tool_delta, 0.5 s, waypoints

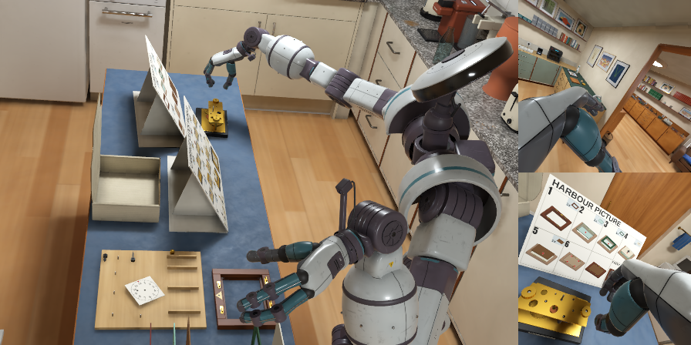R 22 1249 2319, -4 100 1, -99 -4 12, 38, tips 21 29 153, 33 89 155, 9 86 154. L 107 787 776, -90 44 3, 9 11 99, 119, tips 21 14 152, 30 -130 154, 6 -130 154. Base. Camera 1396, 9 58 81, 99 -15 0

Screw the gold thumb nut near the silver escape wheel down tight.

R498503516500500478493t500502500i500496500m499498500 L500500500500500500500 B500500500
